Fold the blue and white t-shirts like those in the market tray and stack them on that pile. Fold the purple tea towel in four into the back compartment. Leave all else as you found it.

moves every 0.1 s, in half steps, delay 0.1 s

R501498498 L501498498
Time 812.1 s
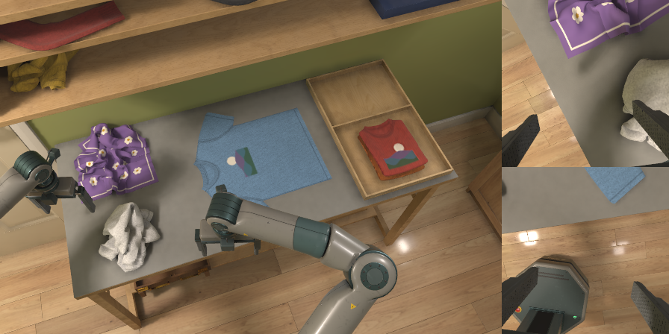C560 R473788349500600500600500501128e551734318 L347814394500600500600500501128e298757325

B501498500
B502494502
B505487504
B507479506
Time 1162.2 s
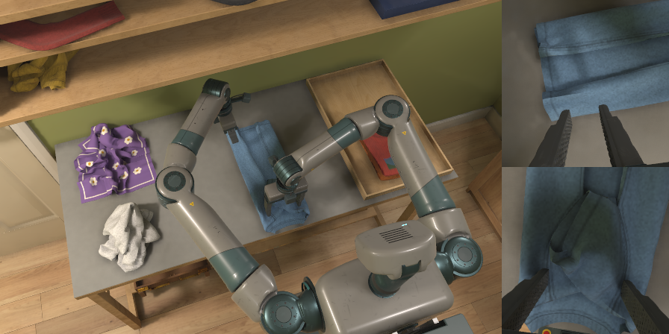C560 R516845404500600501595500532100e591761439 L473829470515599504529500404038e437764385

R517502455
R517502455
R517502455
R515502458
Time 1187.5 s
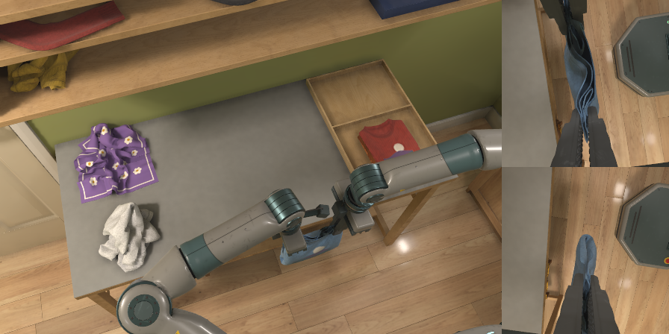C560 R544779360488599499528503404008e635695369 L514779351514599507528503404008e435719298

hold
hold
hold
hold
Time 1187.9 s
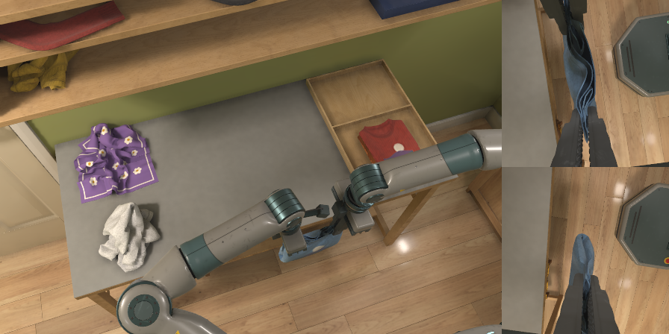C560 R544779360488599499528503404008e635695369 L514779351514599507528503404008e435719298

hold
hold
hold
hold
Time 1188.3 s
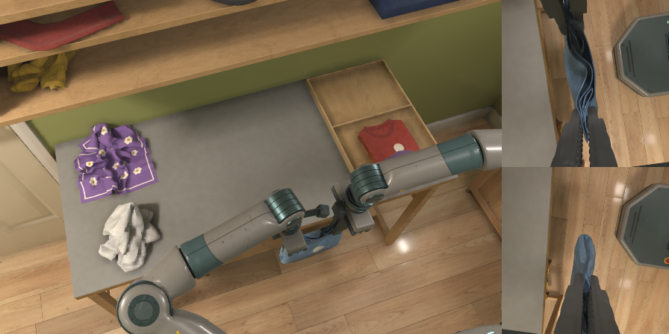C560 R544779360488599499528503404008e635695369 L514779351514599507528503404008e435719298

hold
hold
hold
hold
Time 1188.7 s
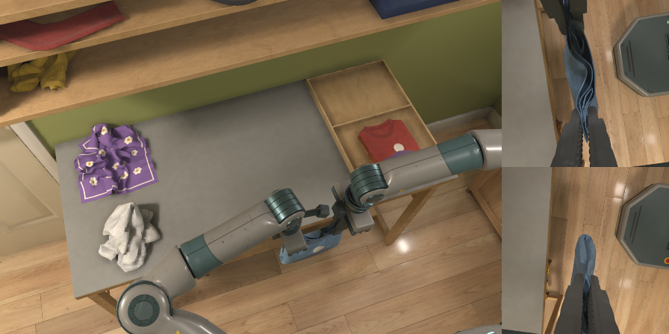C560 R544779360488599499528503404008e635695369 L514779351514599507528503404008e435719298

hold
B502495500
B506488500
B511479500
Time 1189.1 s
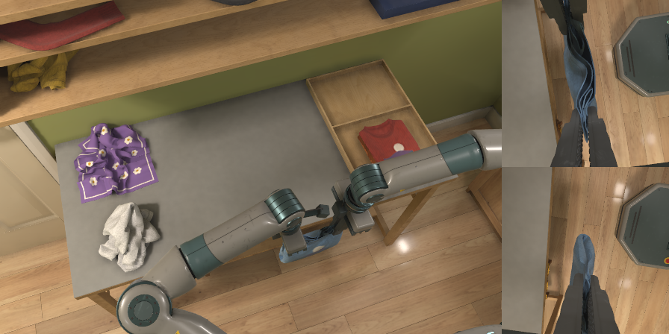C560 R544779360488599499528503404008e636695370 L514779351514599507528503404008e437719300

B515470500
B519462500
B522455500
B526450500
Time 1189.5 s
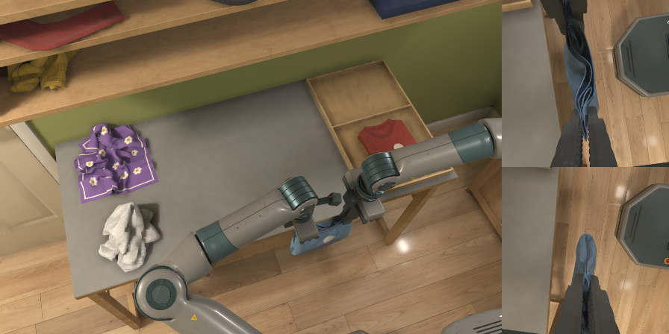C560 R555779370488599499528503404008e649695382 L526779362514599507528503404008e449719311

L502498496 B528444500
B530440500
B531437500
B533435500
